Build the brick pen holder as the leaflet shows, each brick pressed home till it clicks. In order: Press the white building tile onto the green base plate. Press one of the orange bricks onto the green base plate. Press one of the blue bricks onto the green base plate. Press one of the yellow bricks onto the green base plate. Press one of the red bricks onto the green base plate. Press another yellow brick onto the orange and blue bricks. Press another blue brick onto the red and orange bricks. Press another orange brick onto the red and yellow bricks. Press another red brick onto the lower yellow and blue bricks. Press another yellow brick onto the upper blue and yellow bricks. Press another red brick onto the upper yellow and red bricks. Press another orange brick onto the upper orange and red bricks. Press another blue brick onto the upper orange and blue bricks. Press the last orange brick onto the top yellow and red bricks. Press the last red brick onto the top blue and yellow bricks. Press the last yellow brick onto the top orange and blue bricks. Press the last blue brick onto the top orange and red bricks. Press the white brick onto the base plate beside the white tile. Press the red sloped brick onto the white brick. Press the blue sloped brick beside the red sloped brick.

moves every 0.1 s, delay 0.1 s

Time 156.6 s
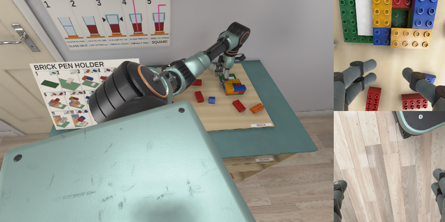C556 R575712169500600500501500600126t500425646i512574647m488574647e507622143 L571643400500600500506500400039t500528645i512473646m488473647e510596350 E571555

R499499499 L499498499
R499494499e500495500 L499494499e500495500
R499486499e500487501 L500486499e500487500
R500479500e500481500 L499478499e500480500
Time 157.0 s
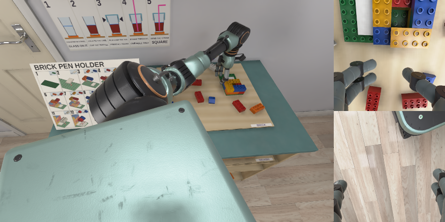C556 R575711169500600500501500600126t500425646i512574647m488574647e507622143 L571643400500600500506500400039t500528645i512473646m488473647e510597350 E571555

R500477500e500479500 L499475499e500478500
R499480499e501480501 L499479499e500480500
R499485499e501483502 L500485499e500483499
hold
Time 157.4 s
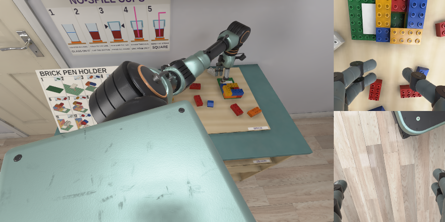C556 R575711169500600500501500600126t500425646i512574647m488574647e507622143 L571642400500600500506500400039t500528645i512473646m488473647e510596350 E571555

R500499500
L499499499
hold
hold
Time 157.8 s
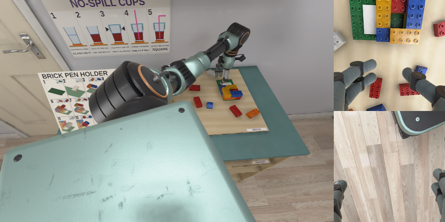C556 R575712169500600500501500600126t500425646i512574647m488574647e507622143 L571643400499600500506500400039t500528645i512473646m488473647e510597350 E571555

L491501503500504500500
L481504509500509500500
L466507517500517501500
L453508523500524502500
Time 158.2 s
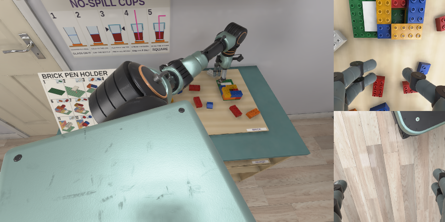C556 R575712169500600500501500600126t500425646i512574647m488574647e507622143 L567644402499600500500500400039t500528645i512473646m488473647e507597351 E571555

L447509526501527502500
L447510526501527502500
L447511525501527502500
L448511525501527502500
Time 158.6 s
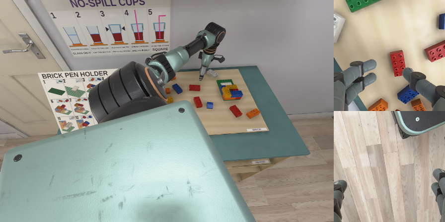C556 R575712169500600500501500600126t500425646i512574647m488574647e507622143 L546649413496600501464500407039t500528645i512473646m488473647e491594357 E571555

L448510525501527502500
L448510525501527501500
L448509525502527501500
L452508523502525501500
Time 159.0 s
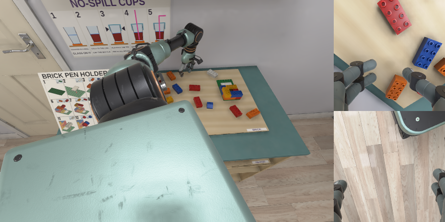C556 R575712169500600500501500600126t500425646i512574647m488574647e507622143 L524654424495600504430500429039t500528645i512473646m488473647e477587360 E571555

L464507517502519501500
L478505510501512501500
L489502504501506501500
hold
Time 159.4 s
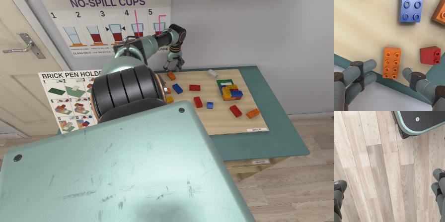C556 R576712169500600500501500600126t500425646i512574647m488574647e508622143 L509658432496600508413500451039t500528645i512473646m488473647e471582361 E571555

hold
hold
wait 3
L500499498
hold
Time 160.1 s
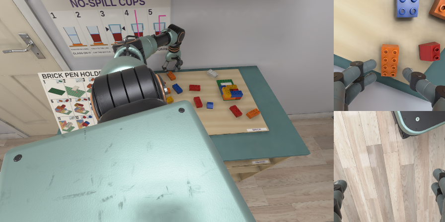C556 R575712169500600500501500600126t500425646i512574647m488574647e507622143 L508658432495600509412500453039t500528645i512473646m488473647e470582361 E571555

hold
hold
L499502500
L499507502
L499514501
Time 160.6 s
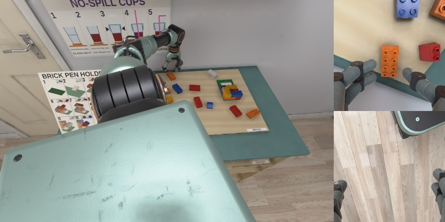C556 R575712169500600500501500600126t500425646i512574647m488574647e507622143 L508659432495600509412500452039t500528645i512473646m488473647e470582361 E571555

L499517499500501500500t500496500i500504500m500505500
L500514499t500495500i500505500
L500509499m500506500
L500505499t500495500i500505500m500506500
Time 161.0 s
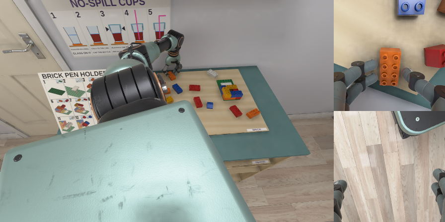C556 R575712169500600500501500600126t500425646i512574647m488574647e507622143 L507665433495600508412500453033t500526645i512475646m488476647e475587360 E571555

Lt500498500i500505500m500506500
Lt500495498i500504499m500505498
Lt500482493i500512496m500514495
Lt500470486i500521491m500522490
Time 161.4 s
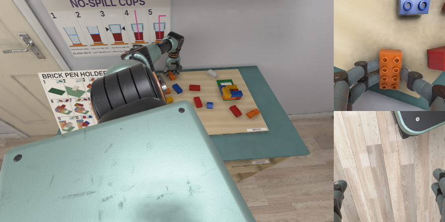C556 R575712169500600500501500600126t500425646i512574647m488574647e507622143 L508667433495600508412500453028t500524645i512479647m488479647e476588359 E571555

Lt500467484i500524490m500525489
Lt500468484i500525490m500526489
hold
L499498499
L499498500
hold
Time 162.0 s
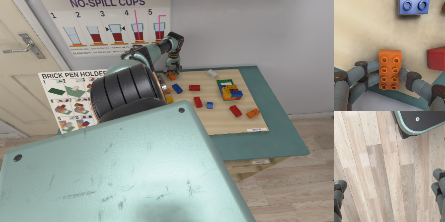C556 R575712169500600500501500600126t500425646i512574647m488574647e507622143 L507667433495600508412500453025t500522645i512479646m488480646e476588359 E571555

L499498499
hold
hold
L500492499
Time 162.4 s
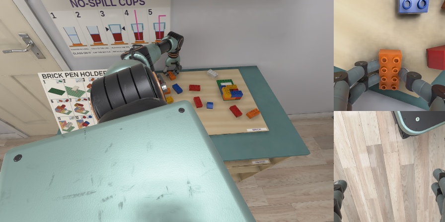C556 R575712169500600500501500600126t500425646i512574647m488574647e507622143 L507667433495600508412500453025t500522645i512479646m488480646e476588359 E571555

L501485498
L506480494500504499500
L514479488499510499500
L527482477498518499500
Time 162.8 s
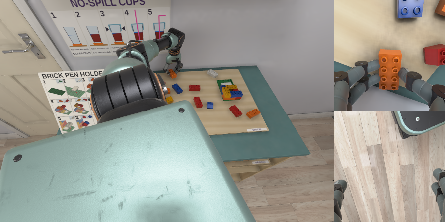C556 R575712169500600500501500600126t500425646i512574647m488574647e507622143 L509661432496600509410500457025t500522645i512479646m488480646e472585360 E571555

L539485468498525499500
L544489464498529500500
L543492464497529500500
L545493465497529499500
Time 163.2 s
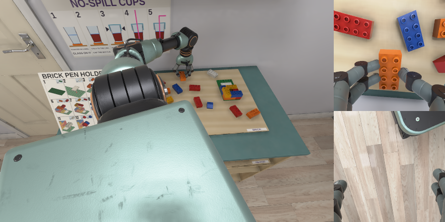C556 R575712169500600500501500600126t500425646i512574647m488574647e507622143 L526656419499600506400500492025t500521645i512479646m488480646e470584360 E571555

L544495465497529500500
L544497465497529500500
L545497464498529500500
L543498465498528501500
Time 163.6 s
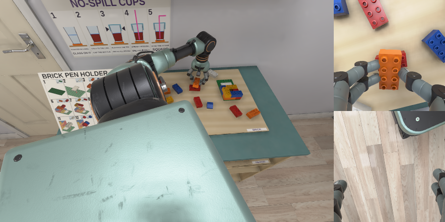C556 R575712169500600500501500600126t500425646i512574647m488574647e507622143 L545655404501600502406501535025t500521645i512479646m488480646e478593357 E571555

L541498467498527501500
L530499475499520501500
L517499485500512501500
L507499493
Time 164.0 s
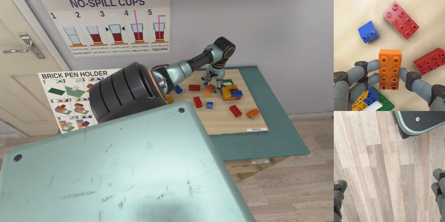C556 R575712169500600500501500600126t500425646i512574647m488574647e507622143 L560654393500600500423500564025t500521645i512479646m488480646e492603350 E571555

hold
hold
hold
hold
B502499502
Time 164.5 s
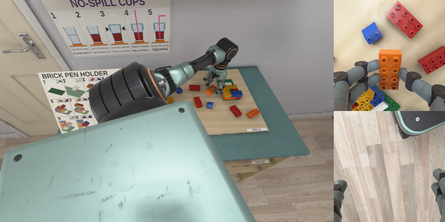C556 R575712169500600500501500600126t500425646i512574647m488574647e507622143 L561654392499600500425500566025t500521645i512479646m488480646e495604349 E571555

B506494509
B513488518
B520481528
B527476536
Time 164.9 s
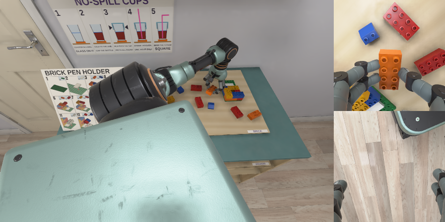C556 R576711169500600500501500600126t500425646i512574647m488574647e506622143 L562654391500600500425500566025t500521645i512479646m488480646e496604349 E571555

B533471545
B539466553
B544462560
B548460564
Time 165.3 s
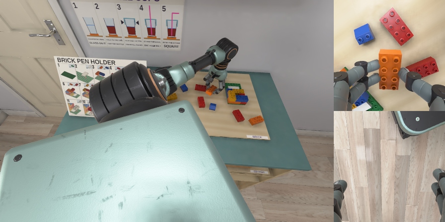C556 R576712169500600500501500600126t500425646i512574647m488574647e503622144 L562654392500600500425500566025t500521645i512479646m488480646e496604350 E571555

B550458566
B553455571
B553455572
B554455572
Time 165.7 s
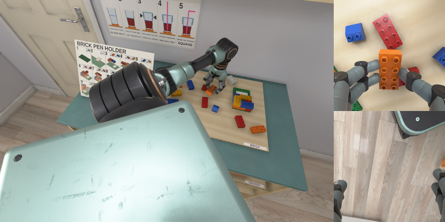C556 R575712169500600500501500600126t500425646i512574647m488574647e501622145 L561654392500600500425500566025t500521645i512479646m488480646e495604351 E571555

B553456570
B552457569
B549459567
B543463559
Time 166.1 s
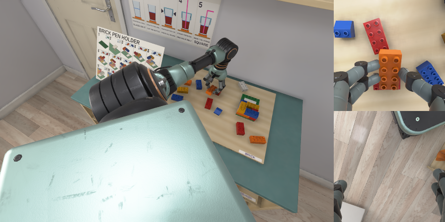C556 R575712169500600500501500600126t500425646i512574647m488574647e502622145 L561654392500600500425500566025t500521645i512479646m488480646e495604350 E571555

B540466554
B535470547
B528475539
B521480530
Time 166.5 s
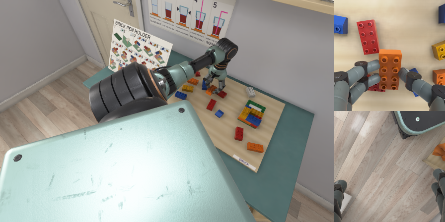C556 R575712169500600500501500600126t500425646i512574647m488574647e503622144 L561654392499600500425500566025t500521645i512479646m488480646e494604350 E571555

B515486521
B508493511
hold
hold
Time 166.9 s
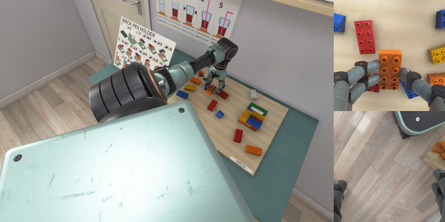C556 R575712169500600500501500600126t500425646i512574647m488574647e506622143 L560654392499600500425500566025t500521645i512479646m488480646e493604349 E571555

hold
hold
hold
L507496493
